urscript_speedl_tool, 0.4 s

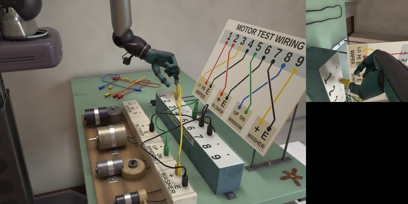R 68 350 898, 39 65 -66, 86 0 51, 9, tips 15 30 124, 15 64 125, 7 44 74, -10 40 66, -21 39 60. Base. Camera 489, 0 43 90, 100 0 0

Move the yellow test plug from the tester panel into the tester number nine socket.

speedl(in_tool([0.010, 0.001, 0.010, 0.03, -0.01, 0.03]), a=5)
rq_move(231)
set_thumb([0.000, 0.000, 0.000])
set_index([0.000, 0.000, 0.000])
set_middle([0.000, 0.000, 0.000])
set_ring([0.000, 0.000, 0.000])
set_little([0.000, 0.000, 0.000])
set_base([0.000, 0.000, 0.000])
